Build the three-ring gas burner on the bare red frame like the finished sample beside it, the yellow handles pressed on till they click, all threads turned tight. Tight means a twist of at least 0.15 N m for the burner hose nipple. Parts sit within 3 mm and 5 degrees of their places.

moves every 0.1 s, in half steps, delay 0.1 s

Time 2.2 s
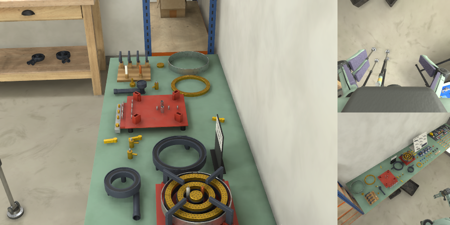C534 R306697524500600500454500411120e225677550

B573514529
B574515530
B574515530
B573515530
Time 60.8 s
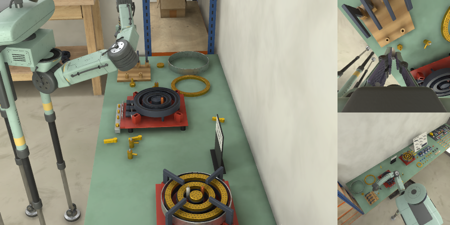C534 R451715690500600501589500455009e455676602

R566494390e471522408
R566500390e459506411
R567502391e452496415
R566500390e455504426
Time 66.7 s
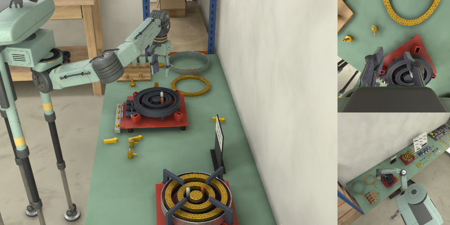C534 R490719658501600499583499444053e446674581

R495500632500512500500e539492607
R495502630502512499500e533496608
R495508630502514499500e528500610
R496522626502514499500e522506611
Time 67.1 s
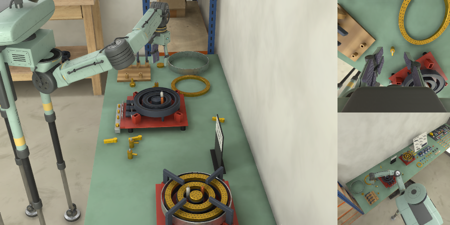C534 R489719685500600499577500436053e454672603

R497536630502514501500e518518616
R498554629500512500500e514532615
R496564626501512498500e509540617
R497570618502512499500e502542607
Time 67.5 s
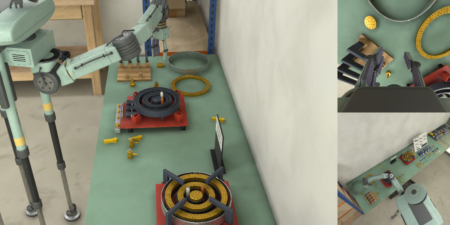C534 R488726712499600499570500429053e457676628

R498570608502512499500e495544601
R499562575501508498500e494536571
R500552542501504498500e496526536
R501534517502502499500e501518511
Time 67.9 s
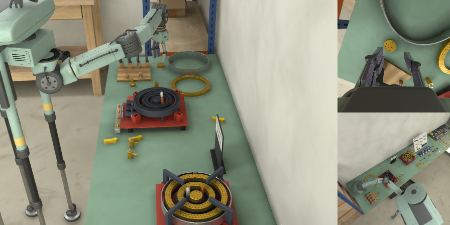C534 R486740733499600499565500424053e456684648

R503518505
R502506499
R501502498
hold
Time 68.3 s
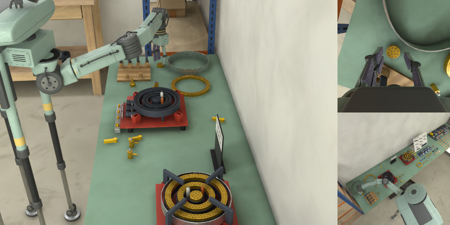C534 R487744735500600500564500423053e457687650

hold
hold
R499504502
R499510502
R499520502
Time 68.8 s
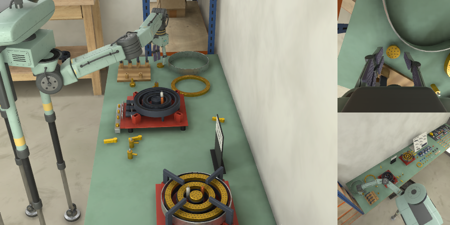C534 R486745735500600500564500423053e457687650

R500526500
R500524500
R500514500
R500506500
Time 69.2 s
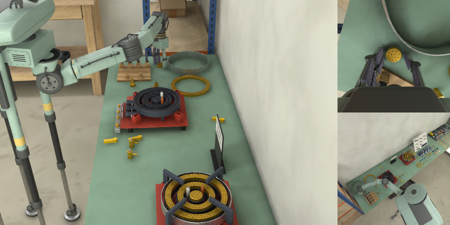C534 R486750735500600500564500423053e457689650

hold
hold
R500500500500500500460
R500498500500500500460
R500498500500500500460
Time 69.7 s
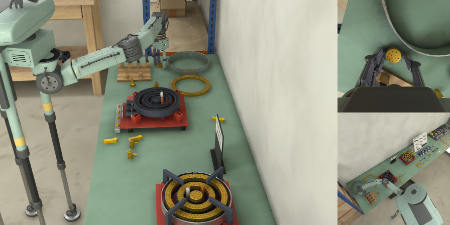C534 R486750735500600500564500423053e457690650

R500500500500500500460
R500500500500500500460
hold
hold
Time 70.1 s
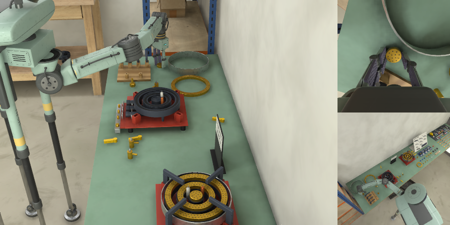C534 R486750735500600500564500423039e457690650

hold
hold
hold
R500496500
R499486498
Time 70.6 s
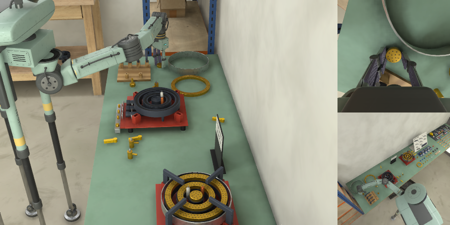C534 R486750735500600500564500423038e457690650

R500462487500496500500
R500438471500492500500e498460472
R500420437500486500500
R498408406500480500500
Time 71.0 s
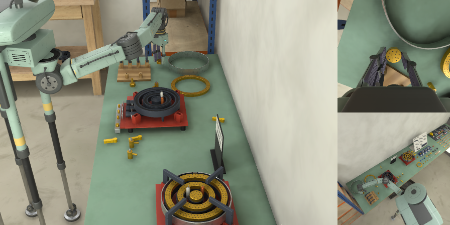C534 R486741731500600500567500426038e457686647

R500406379499474502500
R499410368499470502500e491452381
R500430366498470501500e485462381
R498448364498470501500e480474382
